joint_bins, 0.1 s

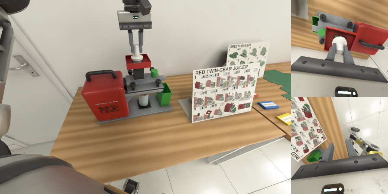R joints 128 64 -102 107 -67 106 110, 380 -300 357, 0 1 -100, -91 -42 0, 38. L joints 127 29 -116 72 -58 94 -113, 511 192 369, 1 0 -100, -50 86 0, 23. Torso joints 439. Base. Head 18 45. Camera 118 25 514, 67 22 -71, 31 -95 0

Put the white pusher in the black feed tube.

128 128 128 128 128 128 128 88 127 129 128 130 127 126 129 0 128 128 128 128 128 128
